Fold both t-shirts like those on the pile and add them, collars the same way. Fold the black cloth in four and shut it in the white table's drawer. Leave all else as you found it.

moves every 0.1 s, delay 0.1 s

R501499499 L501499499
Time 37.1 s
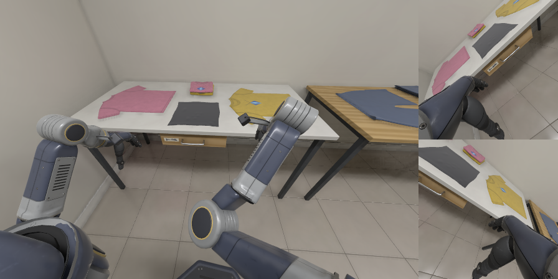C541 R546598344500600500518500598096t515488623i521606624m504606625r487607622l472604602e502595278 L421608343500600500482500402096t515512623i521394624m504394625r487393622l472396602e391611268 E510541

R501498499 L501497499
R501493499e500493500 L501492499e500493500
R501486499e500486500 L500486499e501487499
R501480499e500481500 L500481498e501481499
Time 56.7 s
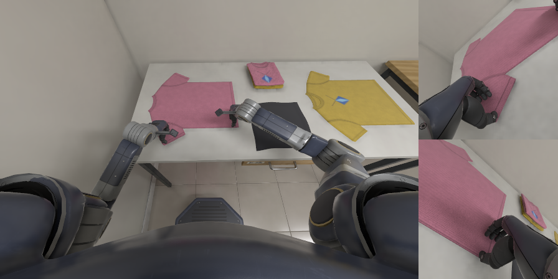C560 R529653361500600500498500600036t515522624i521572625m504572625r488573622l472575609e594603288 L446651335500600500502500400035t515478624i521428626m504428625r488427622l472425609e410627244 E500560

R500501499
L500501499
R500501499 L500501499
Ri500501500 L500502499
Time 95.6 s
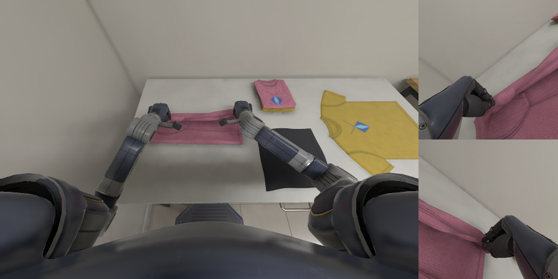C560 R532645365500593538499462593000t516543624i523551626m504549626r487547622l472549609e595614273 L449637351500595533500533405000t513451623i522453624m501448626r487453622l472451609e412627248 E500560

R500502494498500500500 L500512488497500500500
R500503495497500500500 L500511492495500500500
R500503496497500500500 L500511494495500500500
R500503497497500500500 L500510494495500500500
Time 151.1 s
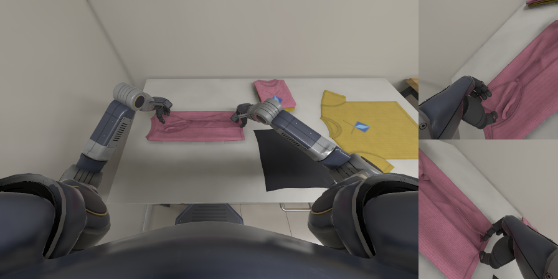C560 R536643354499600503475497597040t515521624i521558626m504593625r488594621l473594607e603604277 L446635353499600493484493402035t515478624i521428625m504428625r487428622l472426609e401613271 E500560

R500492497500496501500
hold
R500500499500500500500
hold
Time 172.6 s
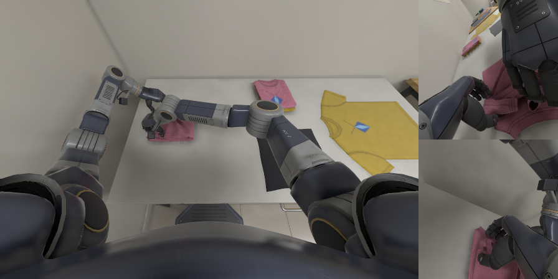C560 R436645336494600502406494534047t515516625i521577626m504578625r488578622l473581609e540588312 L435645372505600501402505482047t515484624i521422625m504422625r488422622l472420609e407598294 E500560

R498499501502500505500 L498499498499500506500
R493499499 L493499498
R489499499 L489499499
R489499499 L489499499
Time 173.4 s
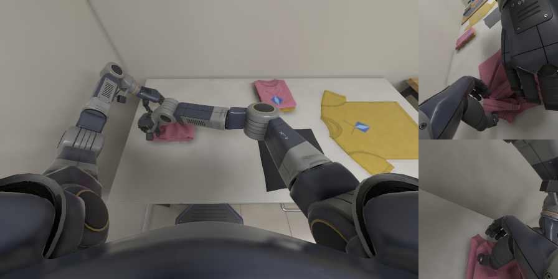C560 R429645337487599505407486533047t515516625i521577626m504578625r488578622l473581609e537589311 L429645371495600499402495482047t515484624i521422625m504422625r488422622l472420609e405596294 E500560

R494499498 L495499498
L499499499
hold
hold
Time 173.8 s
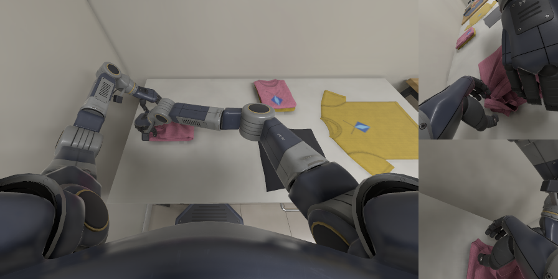C560 R426645337487599505407486533047t515516625i521577626m504578625r488578622l473581609e534589311 L426645371495600499402495482047t515484624i521422625m504422625r488422622l472420609e405595295 E500560

hold
hold
R497500500 L496499498
R493500502500500501500 L492499498
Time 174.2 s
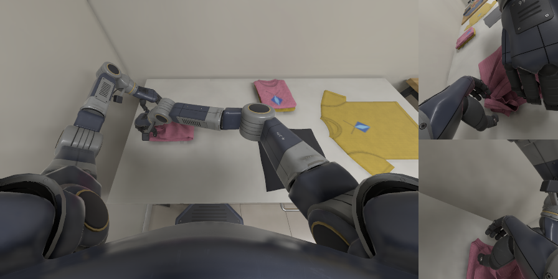C560 R426645337487599505407486533047t515516625i521577626m504578625r488578622l473581609e534589311 L426645371495600499402495482047t515484624i521422625m504422625r488422622l472420609e405595295 E500560

R491499502501500502500 L490499498
R491499502 L490499497
R492500502 L490499497
R491499501500500501500 L490499498499499501500
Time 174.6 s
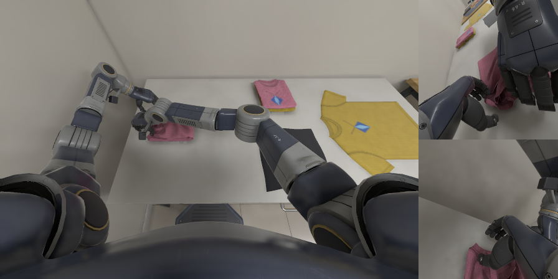C560 R422645339485599505407485533047t515516625i521577626m504578625r488578622l473581609e530589310 L421645371495600499402495482047t515484624i521422625m504422625r488422622l472420609e404594294 E500560

R491499502501500502500 L491499498
R493498501 L492497498500500500500
R499490499e498493502 L494489499501500499500
R504480496 L497480501501500498500
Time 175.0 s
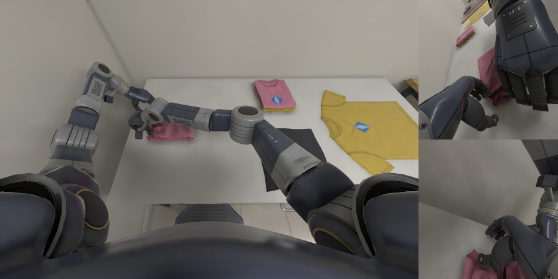C560 R418645340484599506407483533047t515516625i521577626m504578625r488578622l473581609e526589308 L417644370495600499402495481047t515484624i521422625m504422625r488422622l472420609e403593294 E500560

R507476495 L499476502501500497500e497486506
R508477494 L502478502500500497500
R512485494499503500500 L510483503500500498500
R518494493499506499500 L520489505
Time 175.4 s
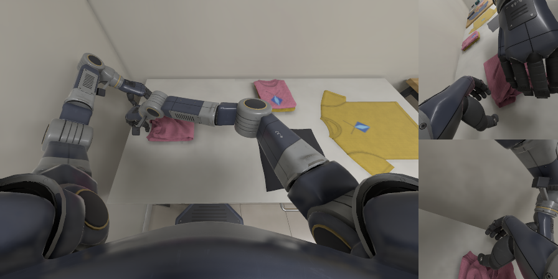C560 R421635338484598506407483534047t515516625i521577626m504578625r488578622l473581609e530584311 L417635372499600500402499481047t515484624i521422625m504422625r488422622l472420609e402589296 E500560

R527497491499509498500 L525491506
R535497488498511498500e529500506 L525491506
R538497486497512497500e529500505 L525490505
R537497486497513497500e526500503 L525491505
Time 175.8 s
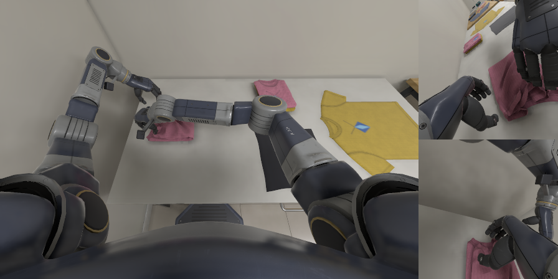C560 R433634334487599506413486547047t515516625i521577626m504578625r488578622l473581609e540584314 L427631375500600500402500481047t515484624i521422625m504422625r488422622l472420609e405588298 E500560

R537498487498513497500 L525491505
R537498487498513497500 L524491505
R538498487497513497500 L525492505
R538498487497513496500e521502498 L523492505
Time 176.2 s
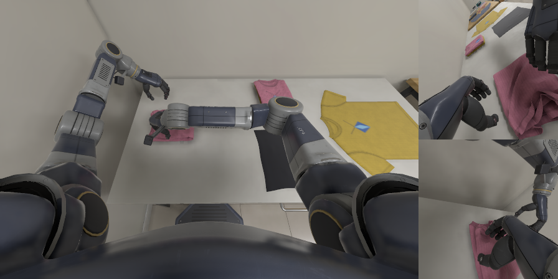C560 R450633329491600505424490564047t515516625i521577626m504578625r488578622l473581609e552586314 L437628378500600500402500481047t515484624i521422625m504422625r488422622l472420609e408587301 E500560

R538498487498513496500e520500498 L514494503
R537497487498513497500e520502497 L505498500
R537498486497513497500e520503496
R536498487497512496500e518502496
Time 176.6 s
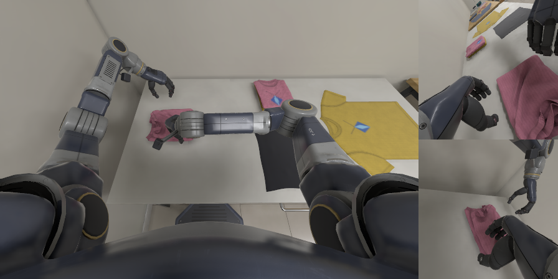C560 R466632324496600503438495578047t515516625i521577626m504578625r488578622l473581609e562587313 L442626380500600500402500481047t515484624i521422625m504422625r488422622l472420609e411586303 E500560

R530498490498510497500e514501496
R521499492499507498500
R511500495499503498500
R504500498
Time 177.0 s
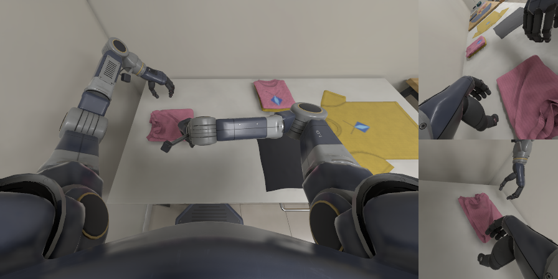C560 R477631320499600501449499586047t515516625i521577626m504578625r488578622l473581609e568588311 L442626380500600500402500481047t515484624i521422625m504422625r488422622l472420609e411586303 E500560

hold
hold
L498500491500494500500t500496500i500504500m500504500r500504500l500504500
L496502484500487500500t500495500m500505500r500505500l500505500
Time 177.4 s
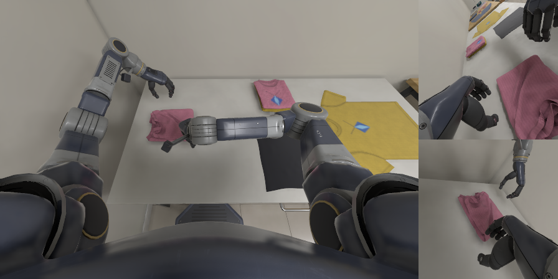C560 R478631320500600500449500586047t515516625i521577626m504578625r488578622l473581609e569588311 L442626379500600500402500480047t515484624i521422625m504423625r488422622l472420609e411586303 E500560

L495503481500484500500i500504500m500505500r500505500l500505500e479521474
L496503481500485500500t500496500i500504500m500503500r500503500l500503500
L496503481500485500500t500497500i500501501m500501500r500502500l500502500
L496503482500485500500t501487497i500506499m500504499
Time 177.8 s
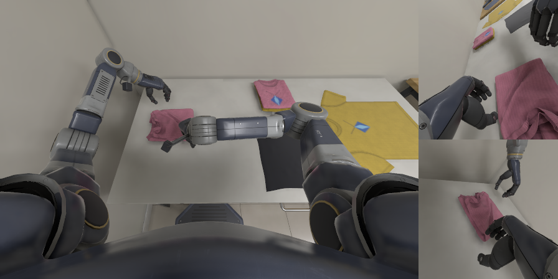C560 R478631320500600500449500586047t515516625i521577626m504578625r488578622l473581609e569588311 L440628372500600500409499458036t515479624i521428625m504428625r488428622l472426609e403595293 E500560

L496503481500485500500t500497500i500501500m500501500
L496504481500485500500t501490498i500506499m500504499
L495503482500485500500t499506502i500498501m500499501
L495503482500485500500
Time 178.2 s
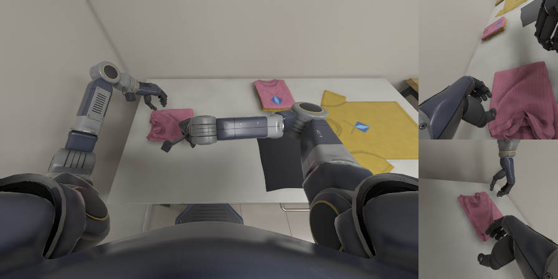C560 R478631320500600500449500586047t515516625i521577626m504578625r488578622l473581609e569588311 L438630364500600500421500438023t516470623i521432625m504431625r488428622l472426609e399604281 E500560

L496504481500485500500t499507501
L496503481500484500500m500499500e499513478
L496503482500484500500e500512479
L496503482500485500500
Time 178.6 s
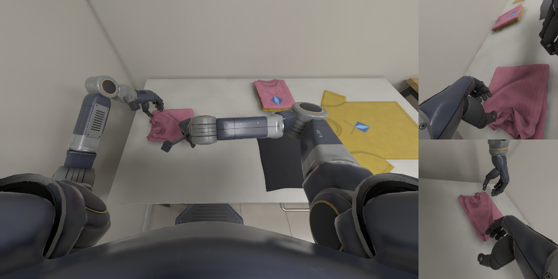C560 R478631320500600500449500586047t515516625i521577626m504578625r488578622l473581609e569588311 L435631356500600500439500421033t515477624i521429626m504429626r488428622l472426609e398611271 E500560

L496503482500485501500
L496503482500485501500
L496503481500485500500
L496504481499485500500
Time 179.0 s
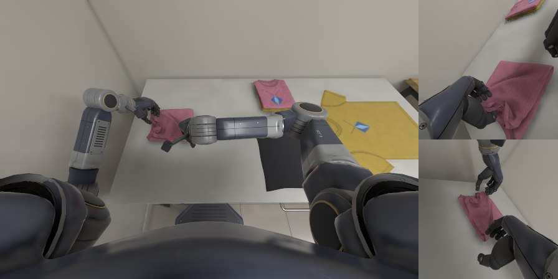C560 R478631320500600500449500586047t515516625i521577626m504578625r488578622l473581609e569588311 L433633348500600500459500409033t515477624i521429626m504429625r488428622l472426609e401617261 E500560

L496504482499485500500
L496504483500486500500
L498508486500491500500
L500513490500496501500e510508486
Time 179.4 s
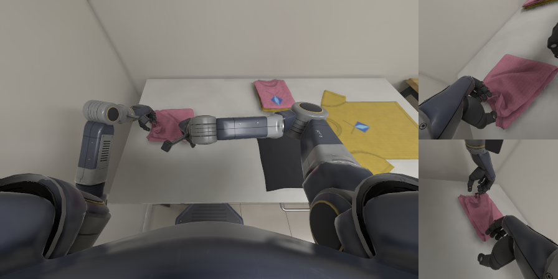C560 R478631320500600500449500586047t515516625i521577626m504578625r488578622l473581609e569588312 L431636341500600500480500402033t515477624i521429626m504429625r488428622l472426609e408625251 E500560

L501516492500498501500
L501515493500498500500
L501512496
L501509498
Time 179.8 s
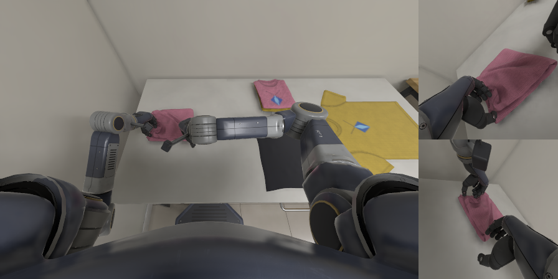C560 R478631320500600500449500586047t515516625i521577626m504578625r488578622l473581609e569588312 L431642338500600500483500401033t515477624i521429626m504429625r488428622l472426609e413628246 E500560

L500508499
L500508499
L500508499
L501507499
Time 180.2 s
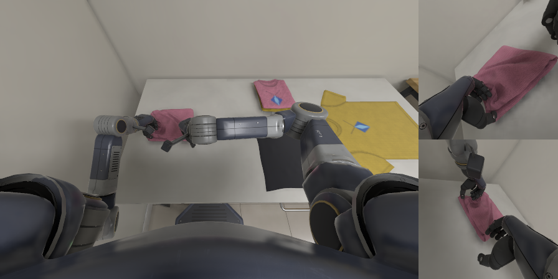C560 R478631320500600500449500586047t515516625i521577626m504578625r488578622l473581609e569588312 L431646338500600500483500401033t515477624i521429626m504429625r488428622l472426609e416629244 E500560

hold
hold
hold
Lt500495500i500506500m500505500r500505500l500505500
hold
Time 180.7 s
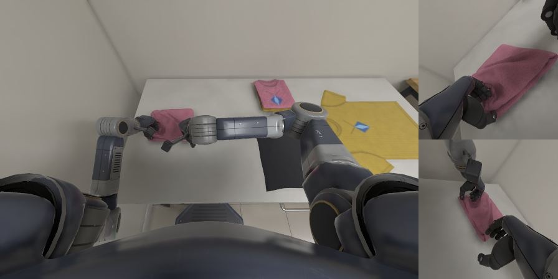C560 R478631320500600500449500586047t515516625i521577626m504578625r488578622l473581609e569588312 L431647338500600500483500401033t515477624i521429626m504429625r488429622l472426609e417630244 E500560

Li500506500m500506500r500505500l500505500
Lt500496500i500506500m500506500r500505500l500505500
Lt500496500i500506500m500506500r500505500l500505500
Lt500496500i500506500m500506500r500505500l500505500
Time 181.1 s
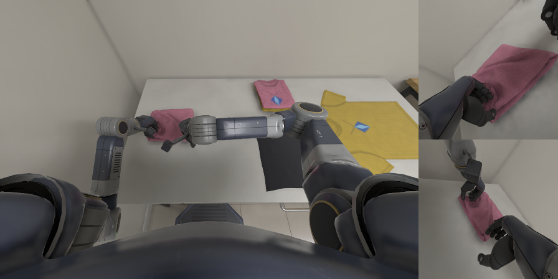C560 R478631320500600500449500586047t515516625i521577626m504578625r488578622l473581609e569588312 L431647338500600500483500401019t515471624i521437626m504437626r488436622l472434609e417630244 E500560

Lt500496500i500507500m500506500r500505500l501506500
Lt500496500i500507499m500506499r500505500l501506500
Lt500496500i500507499m500506499r500505500l500506500
Lt500496500i500506500m500505500r500505500l500505500
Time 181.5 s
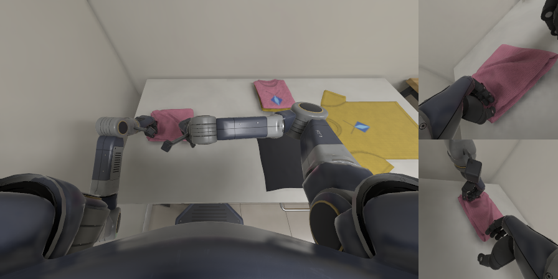C560 R478631320500600500449500586047t515516625i521577626m504578625r488578622l473581609e569588312 L431647338500600500483500401006t515466624i521446625m504445625r488442622l473441609e417630244 E500560

Lt500496500i500504500m500504500r500505500l500505500
Lt500495500i500505499m500505500r500505500l500506500
Lt500495500m500505500r500505500l500506500
Lt500495500i500503499r500505500
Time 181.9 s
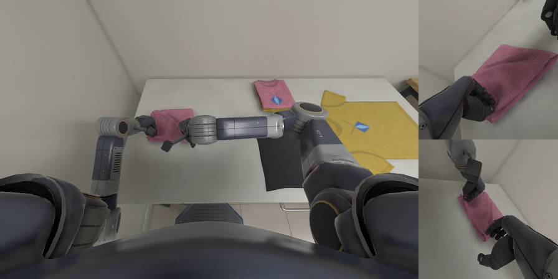C560 R478631320500600500449500586047t515516625i521577626m504578625r488578622l473581609e569588312 L431647338500600500483500401000t515462625i521451625m504450625r488448622l472448610e417630244 E500560

Lt500494500r500504500
Lt500493499
Lt500492499
Lt501490496i499504498m501503498
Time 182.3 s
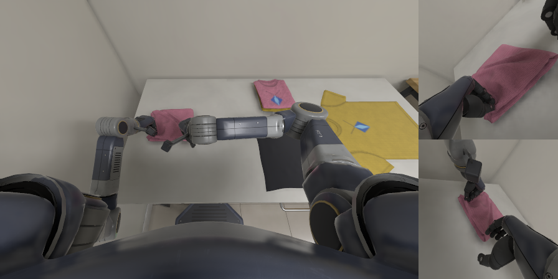C560 R478631320500600500449500586047t515516625i521577626m504578625r488578622l473581609e569588312 L431647338500600500483500401000t514459625i522450625m504452626r488453622l472451609e417630244 E500560

Lt503478490i498512495m501507496
Lt505467482i497519491m501510494
Lt505466481i498521490m501510494
hold
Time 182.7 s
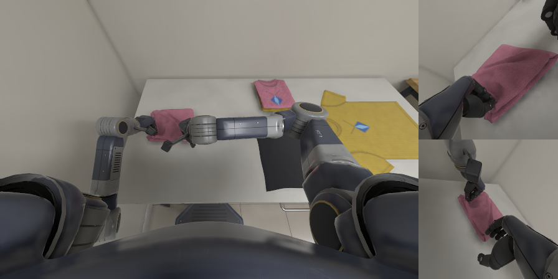C560 R478631320500600500449500586047t515516625i521577626m504578625r488578622l473581609e569588312 L431647338500600500483500401000t515454623i522449626m506453625r488453622l472451609e417630244 E500560

hold
hold
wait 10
L499497497
L497495495
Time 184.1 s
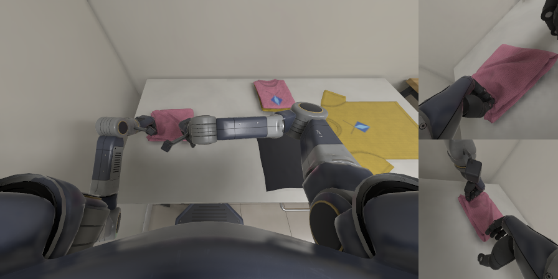C560 R478631320500600500449500586047t515516625i521577626m504578625r488578622l473581609e569588312 L431647338500600500483500401000t514453623i521449626m504453625r488453622l472451609e417630244 E500560

L496493494
L497494494499499500500
L497497494i498522490
L497499494
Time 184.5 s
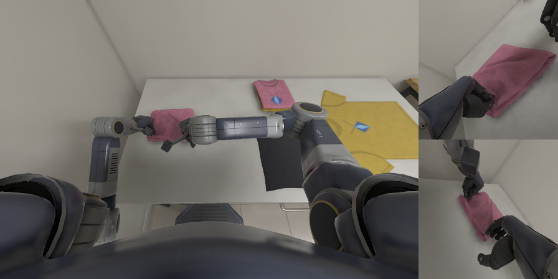C560 R478631320500600500449500586047t515516625i521577626m504578625r488578622l473581609e569588312 L429645336500600499484499401000t514453623i521449626m504453625r488453622l472451609e417630243 E500560

L497500493
L497501492t501502501i500502499m500498500r500498500
L497501492t501503501i500500499m500496500r500496500l500496500
L498501493t501500500i499502499m500497500
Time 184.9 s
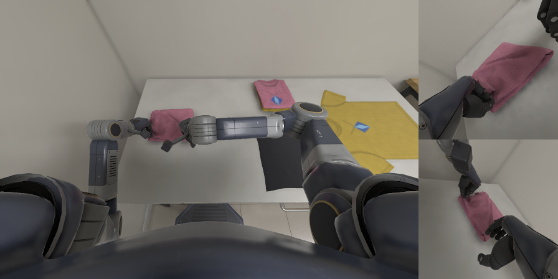C560 R478631320500600500449500586047t515516625i521577626m504578625r488578622l473581609e569588312 L428645333500600499484499401000t514455624i522448626m504452625r488452622l472451609e419631241 E500560

L499500496t502485494i498510496m501502498l500497500
Lt503482492i498512495m501504498
Lt501492497i500507497m500501499
Lt501500500i500504499m499500501
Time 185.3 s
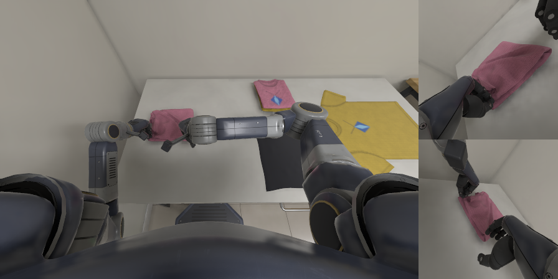C560 R478631320500600500449500586047t515516625i521577626m504578625r488578622l473581609e569588312 L427646332500600499484499401000t514454623i521447626m505451625r488449622l472447609e421631239 E500560

Lt500500499i500504499
Rt500505500i500496500m500496500r500495500l500495500 Lt500500499i500504499m500499500
Rt500506499i500496499m500499500 L500495500501502500500t500505500i500497500m499494500r499495500l499495501
Rt501516497i500490498m500496499 L500489501501504500500t500517501i501487501m499486501r500489500l499489501
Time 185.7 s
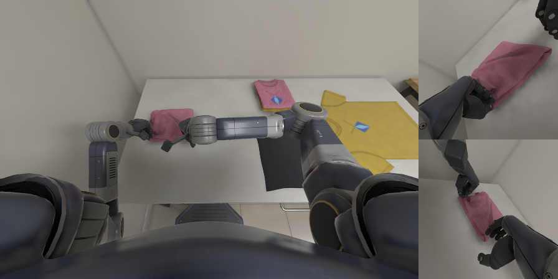C560 R478631320500600500449500586043t515518625i521575626m504576625r488576622l473578609e569588312 L427645332500600499483499401000t514456623i522447626m504450625r488449622l472447609e420631239 E500560

Rt500504499i500497499m500499499 L501487502500505500500t500524501i501480500m499483501r500478501l500480500
Rt500509498i500495499m500496499 L501487503500505500500i499484500m501483500r500483500l501487499e479490509
Rt499493502i500504501m500499501 L500487503500505500500i499490499m501488500r500489499l501493499
Rt499494501 L500487502501505500500m501494500l501495499
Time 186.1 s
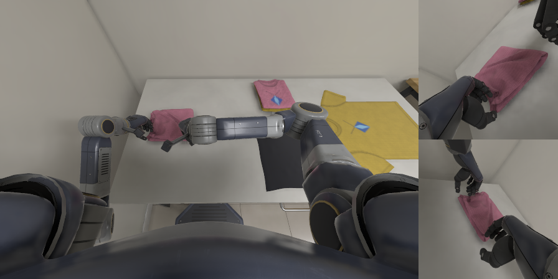C560 R478631320500600500449500586028t516528623i521569624m504573624r488574622l473576609e569588312 L427640333500600500476500403034t514478624i522429626m503430626r487428622l472429610e414628242 E500560

L501488502501505500500
Rt500497500 L502488503500505500500
L507492509500509500500t501499500i499501499
L511497514500513500500
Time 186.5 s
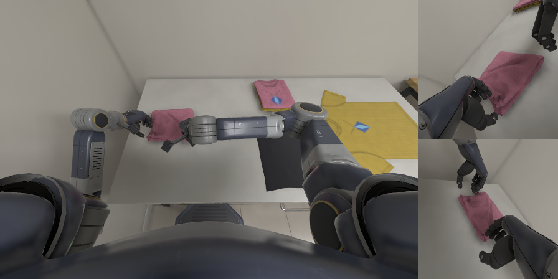C560 R478631320500600500449500586037t515521624i521573625m504573626r488574622l473576609e569588312 L427635335500600500468500405039t514481624i522426626m504427626r487426621l473425609e407625246 E500560

L513499516500515500500
L514499517501515500500
L514499517501515500500
L513500516500515500500
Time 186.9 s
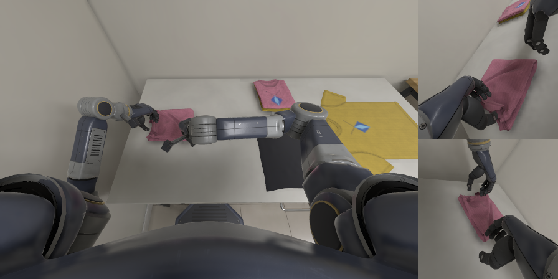C560 R478631320500600500449500586038t515521624i521573625m504573626r488574622l473576609e569588311 L433635343500600500447500415037t515479624i521428625m504427626r487426621l473425609e402620254 E500560

L513499516500515500500
L513499516501515500500
R501501501500502500500 L513499516501515500500
R501502502500505500500 L513499517500514500500
